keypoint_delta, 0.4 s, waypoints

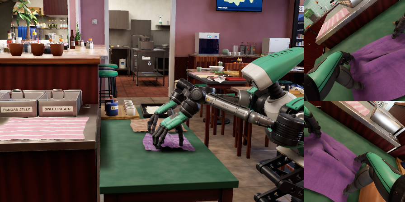R 59 409 1491, 4 99 -14, -99 3 -13, 96, tips 16 -12 123, 21 102 126, 4 104 126, -13 107 121, -28 105 102. L 72 408 1303, -1 99 10, 99 -1 14, 81, tips 15 1 125, 21 -95 125, 4 -95 126, -12 -96 122, -27 -95 107. Base. Camera 432, 0 18 98, 100 -2 0

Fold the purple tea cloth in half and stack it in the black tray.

R495501499506496503506502502t500500500i500504499m500503500r500500500l500500501 L485500499510497502501502500t500501500i500499500m500500500r500499500l499498499 B500500500
